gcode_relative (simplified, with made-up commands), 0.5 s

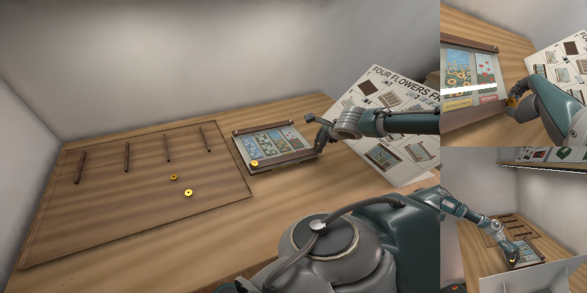R 248 -645 67, 0 1 -100, 46 -89 -1, 17, tips 15 30 124, 24 63 125, 5 62 125, -10 43 56, -22 42 51. Base. Head -38 46. Camera 114 -55 558, 55 -42 -72, -61 -79 0

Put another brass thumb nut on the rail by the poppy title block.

G91 G1 X-0.8 Y-1.1 Z-0.7 A-0.5 B-0.1 C-58.2 S3.1
M100 (thumb) -0.7 -0.4 0.1
M100 (index) 0.5 0.0 0.7
M100 (middle) 0.8 0.6 0.4
